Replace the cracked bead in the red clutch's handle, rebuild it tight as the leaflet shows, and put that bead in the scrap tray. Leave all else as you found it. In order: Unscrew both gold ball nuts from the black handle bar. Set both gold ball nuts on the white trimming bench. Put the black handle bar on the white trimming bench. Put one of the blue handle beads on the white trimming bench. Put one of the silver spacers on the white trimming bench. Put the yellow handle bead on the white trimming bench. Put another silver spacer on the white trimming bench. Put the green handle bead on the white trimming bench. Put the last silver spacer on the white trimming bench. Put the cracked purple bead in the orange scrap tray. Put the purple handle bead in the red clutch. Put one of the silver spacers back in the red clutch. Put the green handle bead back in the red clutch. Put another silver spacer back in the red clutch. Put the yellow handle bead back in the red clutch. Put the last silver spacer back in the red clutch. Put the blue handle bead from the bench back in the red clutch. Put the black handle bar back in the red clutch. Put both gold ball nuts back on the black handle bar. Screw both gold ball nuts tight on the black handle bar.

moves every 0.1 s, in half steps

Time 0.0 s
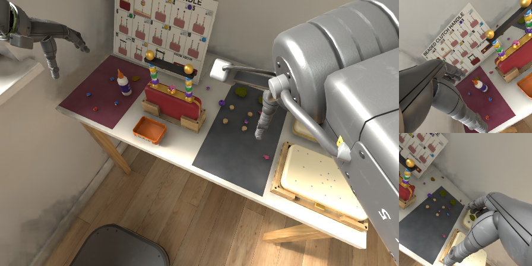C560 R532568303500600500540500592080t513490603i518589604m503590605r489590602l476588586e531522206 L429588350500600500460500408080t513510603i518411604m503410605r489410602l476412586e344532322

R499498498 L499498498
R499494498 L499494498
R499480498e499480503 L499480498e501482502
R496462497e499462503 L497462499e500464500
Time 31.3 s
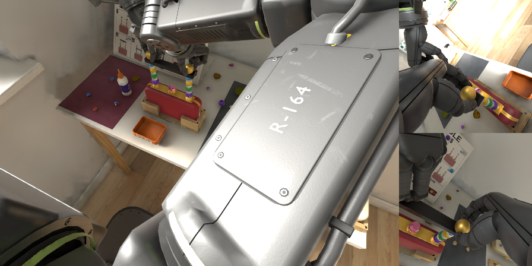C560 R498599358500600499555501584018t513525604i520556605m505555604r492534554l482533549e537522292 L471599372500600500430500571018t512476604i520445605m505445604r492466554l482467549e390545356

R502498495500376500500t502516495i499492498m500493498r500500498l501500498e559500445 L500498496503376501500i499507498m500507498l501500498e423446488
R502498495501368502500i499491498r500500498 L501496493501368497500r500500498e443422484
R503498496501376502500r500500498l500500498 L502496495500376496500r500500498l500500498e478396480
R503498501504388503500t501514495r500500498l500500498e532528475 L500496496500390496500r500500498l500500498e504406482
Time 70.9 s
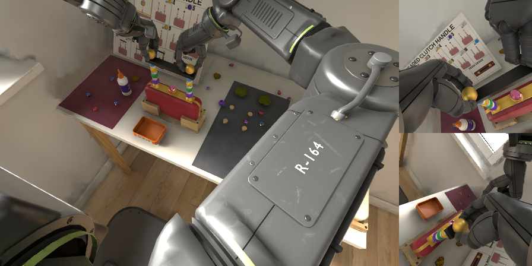C560 R499597359500600500400500504016t512525604i520556605m505552605r491534548l482534544e545546290 L471597371501600499474499403016t511477604i520447605m506448604r492465548l482465543e393526354

Rt502511497i499491498r500501499
Rt502510497m500495498r500501499 L498498497501498502500t504485495i499507498m499504498
Rt502509498i499493498l500501500 L499498498t503486496i499506498m500503499
Rt502508498i499494498m500497499r500501499 Lt503487496m500502499
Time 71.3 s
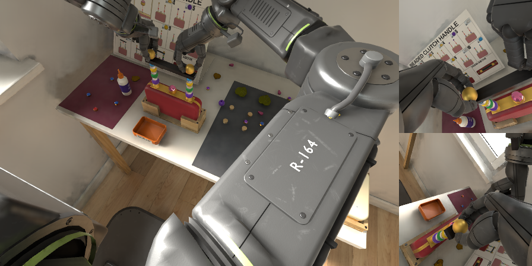C560 R498597358500600500400500501017t511524604i520555605m505552605r492536547l482535543e544546291 L471597371501600500478500403017t512477604i520447605m505448604r491464547l482465543e394525354

Rt501505499i499496499m500498499 Lt502491498i499504499
R500502496t500502500i500499500m500499500r500499500l500499500 L499502498t500498500i500501500m500501500
R500504496502518499500t500499500i500501500m500501500r500499500 L499506498501516502500t500501500i500499500m500499500
R501506497501562497500i500501500m500501500 L499506498498560501500t500501500i500498500m500498500
R501504497501604497500t500498500i500502500m500502500e546462447 L499506498498602501500t500501500i500497500m500497500e427508497
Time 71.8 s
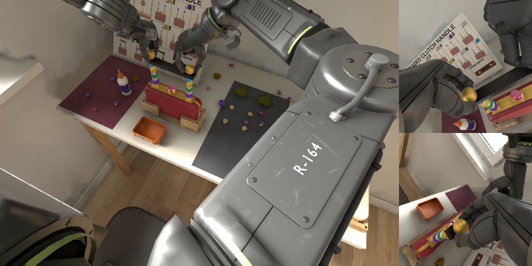C560 R498598358501600500401501512020t511523604i520557606m505554605r492535547l481534543e546545289 L471598371500600499467499406020t512479605i520445605m505447604r491464547l482465543e392526354

R500500496500624500500t500498500i500502500m500502500 L496502497500624500500t500502500i500497500m500497500
R497498495504626503500t501494500i500506500m500508500r500500501l501500501e519400460 L496498497500626500500t500505500i500494500m500493500r500500501l500500501
R497496495504618503500t501495500i500504500m500508499r500499505l501498502 L496496497501618497500t501504500m500493500r501503503l501502502
R499496494504608503500m500507499r500499504l501499504e471390498 L499496503500606496500m500495501r500501505l500501504
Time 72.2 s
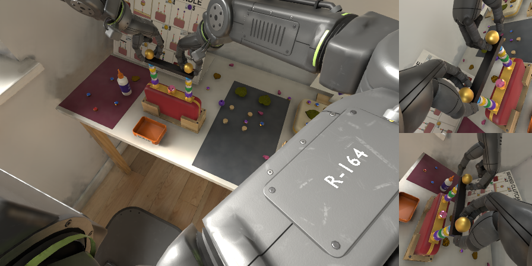C560 R499598358502600499434502575031t512518604i520562606m505561605r492535549l482534544e551531282 L471598370498600499413497452030t512483605i520440605m505440604r492465548l482466544e381526353

R496498493502598503500m500502500l500499503e480446504 L500496504500598496500r500501503l500501503
R495498496501604502500m500499500r500501503l500500502e491500512 L500498504499604498500r500500502
R497498499503616501500l500500501 L500498500499618498500r500500502l500500501
R498496501504630500500t501500500r500501503l500500501 L501498497498630497500l500500501
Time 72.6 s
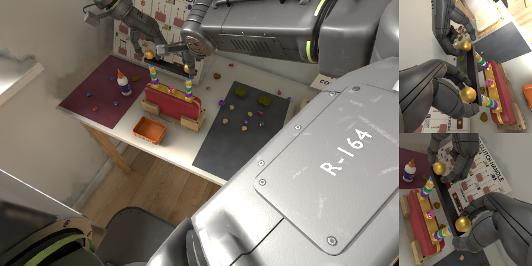C560 R498599358500600497491503600033t512517604i520562606m505563605r492535553l482533547e548526283 L470598371497600501401497512033t513484605i520439605m505438605r492466552l482467547e380536354

R498496501504640500500r500500502l500500501e431492566 L501498497496640497500r500500502l500500501
R496496497503618498500l500500501e424474561 L502498495496620497500r500500502l501500501
R498496497503574496500r500499501l500500501 L502498495496576497500l501500501
R498496497503532496500l500500501 Lr500500502l500500501
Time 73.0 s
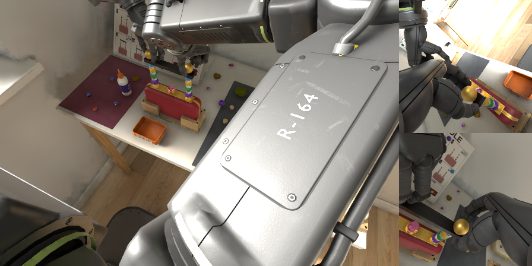C560 R498598358499600499557501582033t513517604i520562606m505562605r492534555l482533548e538523292 L471598371500600500431500573033t513484605i520439605m505438605r492466554l482467548e392545356

Rl500500501 Lr500500501l500500501
R500498496l501500501 Ll500500501
hold
Rt500502500i500495499m500498500 Lt500497500i500503500m500503500
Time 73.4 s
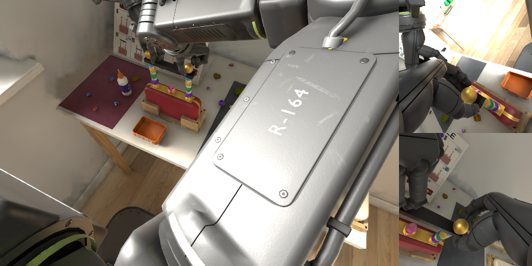C560 R498598358500600500560500580033t513517604i520562606m505562605r492534555l482533549e536523293 L471598371500600500434500575033t513484605i520439605m505438605r492466555l482467549e393545356

Rt500505500i500493499m500495500l500500501 L499498498t500495500i500505500m500505500
R499498498500498500500i500494500 L499498498502498499500t500495500m500505500
R498498497t500504500i500496500m500495500 L498498497t500495500i500505500m500505500
R498498497500496500500t500504500i500497500m500495500 L498498497500496500500t500495500m500504500
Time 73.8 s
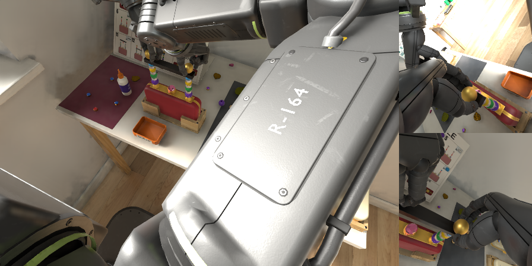C560 R498598358500600500559500580022t513521604i520556605m505557605r492534555l482533550e536523293 L471598371500600500434500575023t513479605i520444605m505443605r492466555l482467549e392545356

R498496497t499500500i500499500m500501500 L498496497t500496499i499501500m500501499
R499494498500496500500t500506498i499496499m500499499r500500499l500500499 L499494498500496500500t501491497i499503499m500503498r500500498l500500499
R501492497t501513496i499492498m500496498r500500497l500500498 L501492497t501489496i499505498m500504498l501500498
R501492497501490502500t502517495i498491497m500493497l501500498 L501490497500490500500r500500497
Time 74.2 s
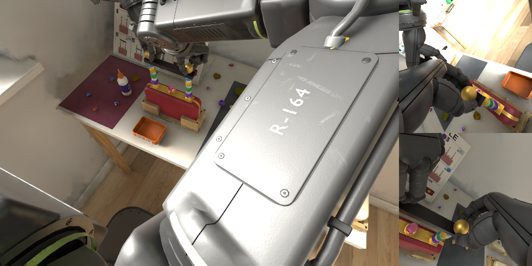C560 R498598358500600499558500582020t512523604i520555605m505556604r492534555l482533550e537523293 L470598371500600500432500574018t513476604i520445605m505446604r492466555l482467549e392545356

R501492497501450502500t502515496i498490497l501500498 L500492496501450502500t501487497i499508498m500506499l501500498
R500494496500406500500t502515495i498488496m500494498r500500498l501500498e553502452 L500494496501406502500t501485496i499509498m500506498r500500498l500500498e433470494
R499496494500376500500i499488497r500500498l500500498 L499494494502376499500t502484496m500507498r500500498
R501496493500366500500r500500498l500500498 L499494494501368497500t503483494i498509497m500507497r500500498l500500498e440426483
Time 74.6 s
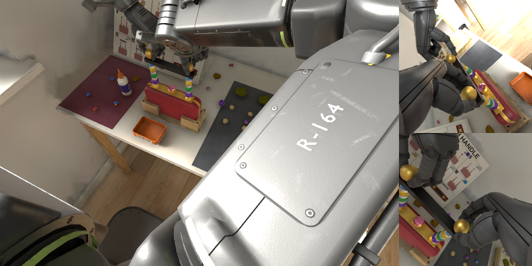C560 R498597358500600499518501598017t512525604i520555605m506553604r492534551l483533547e544523286 L471598372498600501407498538016t512475604i521446605m505447605r492466552l482467546e383541355

R502498495501374502500r500500498l500500498 L499492494500376496500t503484495i498510497r500500498
R502498499504386503500 L500492496500386496500t502486496m500506498r500500498l500499498e496416484
R503498501504396503500t503514496i498488496m499494498r500500498l500501498e530564488 L500496496499396498500i498509497r500500498e505460493
R503498501501392502500 L502498495499392498500t501486496i498508498m500505498r500499498e513498502
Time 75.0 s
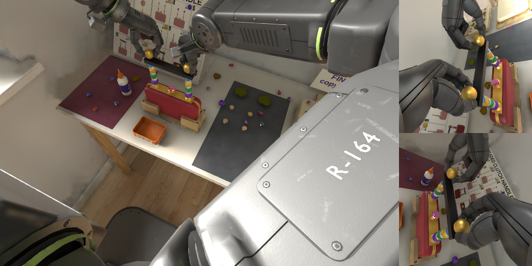C560 R498597358501600499450501587016t512525604i520555606m506554604r492534549l482533545e549526281 L470597371499600500405499469016t513476604i520446605m505447605r492467549l482466544e379528352

R504498500501384502500 L503498496502382499500t501487496l500499499
R502498499499372503500r499501499l500501499 L503496498502370499500t501488497i499507498m500504498
R501500497500362504500 L504496500502362499500t501489497r500499499e592486509
R497498495498386505500 L502498499503386498500e591474502
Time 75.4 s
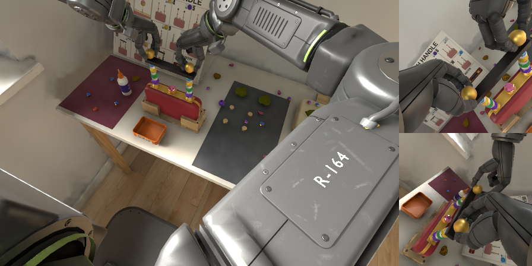C560 R499597359502600500405502532016t512525604i520555606m505553604r492534548l482534543e549542286 L471597371500600498450498414017t513476604i520445605m505447604r492465548l482465543e386529354

R497498495498430505500 L499498498504430500500
Rr500501499 L498498497r499499499
R497498495500492500500 Lt501488497
Rt503510497i499491497m500498499r500501499 Lt501490497m500504499
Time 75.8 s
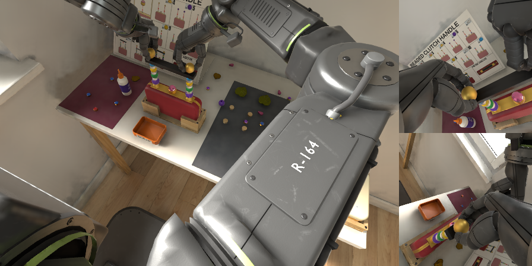C560 R498597358500600500400500501016t512525604i520555606m505553604r491535547l482535543e545546291 L471597371501600500478500402017t513476604i520446605m505447604r491464547l482465543e394526354

Lt501492498i499506498m500503499
Rr500501500
R501498497 Lt501491498
R501494497 L499494498t501489498
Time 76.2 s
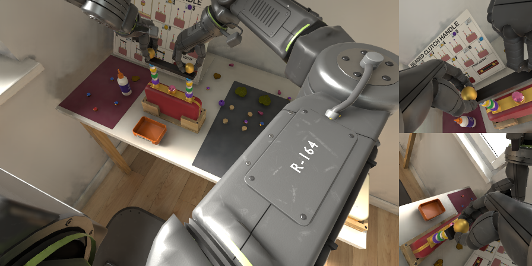C560 R498597358500600500400500501017t512525604i521555605m505553604r492536547l482535543e544546291 L471597371500600500478500402017t513477604i520446605m505447604r491464547l482465543e394526354

R501492497 L499492498t502489497m500504499
R501488497 L499486498
R500486496 L501486497m500503499
R500488496 L500488496t501491498
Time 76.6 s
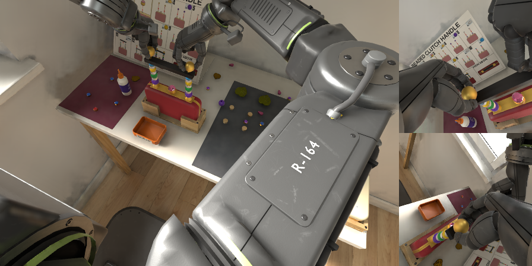C560 R498596358500600500400500501017t513524604i521555605m505553604r492536547l482535543e545545291 L471596371500600500478500402017t513476604i520445605m505447605r491464547l482465543e394525353

hold
R499496498
hold
hold
hold
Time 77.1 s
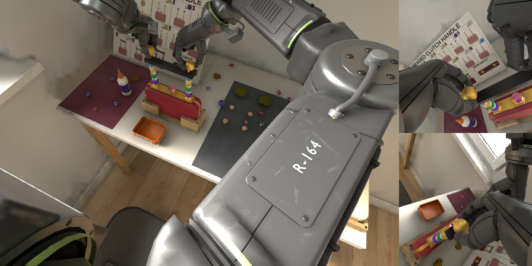C560 R498595358500600500400500501017t513524604i521555605m505553604r492536547l482535543e545545291 L471595371500600500478500402017t513476605i520446605m505447605r491464547l482465543e394525353

R491494480500502500500t503511497i498490497m500497499 L481498499
R486496462t503512497e519490480 L461500499i499505499
R481524442500506500500i498489497 L432518497500502500500t500491498
R483558432500508500500t502513496m500496499 L413544491e427522497
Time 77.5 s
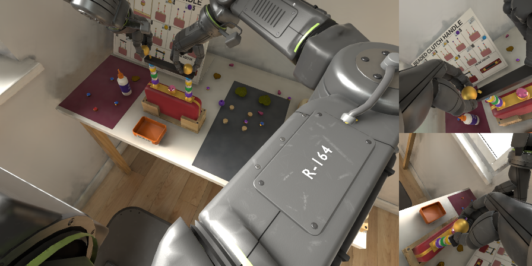C560 R497595354500600500400500503017t513524604i521555605m505553604r492536547l482535543e548544287 L465595371500600500478500403017t513476605i520445605m505447605r491464547l482465543e388525353

R488590433500508500500t502515496i498488496 L413574484e436536499
R494606439500508500500t502515495 L427598476498502501500e458550503
R499614445500508500500 L447612470e479562507
R501616449500508500500 L460618465t501493498e496570509
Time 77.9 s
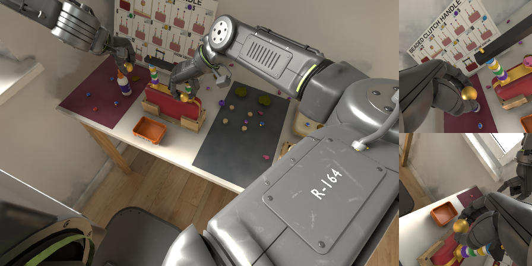C560 R495612343501600500400501508016t513524604i521554605m505553604r492536547l482535543e553550281 L452610368500600499476499403017t513476605i520445605m505447605r491464547l482465543e379533353

R501616449500508500500 L467618461500502500500t501494499i499504499m500502499r500500501e505572509
R500616447500508500500 L468620458l500500501e508578507
R500616447500508500500e503540485 L468620458t501493498e509580504
R501614449501508502500e500558479 L469620460500502500500t501492498i499505499m500503499e501592497
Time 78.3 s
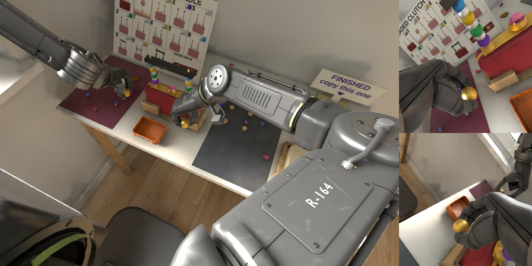C560 R495630336501600500401501512016t512525604i521554605m505553604r492536547l482535543e554559277 L447629362500600499476499403018t513477605i520445605m505447605r491464548l481465543e379546355

R502612453500506500500 L472616463t501491498e495598491
R502608458500506500500 L474610466500502500500t501489497i499507498m500504498l501500499e491600484
R500592470 L482596476m500505498r500500499e489590481
R499576482 L488580486t501490497
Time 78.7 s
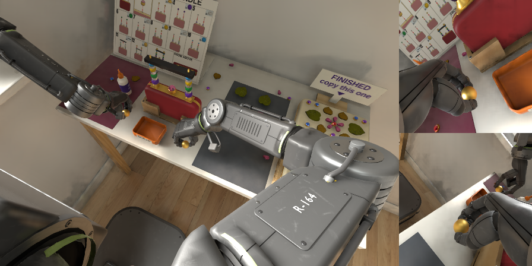C560 R496652328500600500401500516016t512525604i521554605m505553604r492536547l482535543e553569274 L442651356500600499475499403017t513476604i520446605m505447604r491464548l482465543e378562353

R498554492 L494558494m500504499r500499499
R500538496 L498538497
L499520498t502488497m500505498
Lt501492498i499505499m500503499
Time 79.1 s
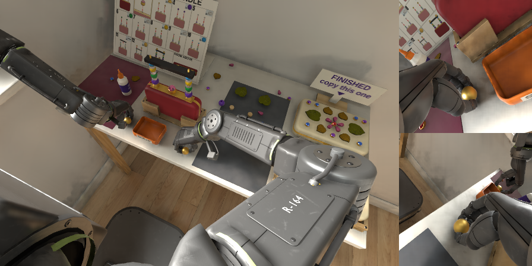C560 R496659327500600500401500517016t512525604i521554605m505552604r492536547l482535543e551574274 L442659356500600499474499403017t513476604i521446605m505447605r491464547l482465543e379569351

R499502498
Rt504515496
Lt501491498m500504499
Lt501489497i499506498m500504498
Rt502508498i499494498m500498499 Lt501495499i499503499m500502499
Rt499500500i500500501m500501500 Lt500500499i500499500m500499500
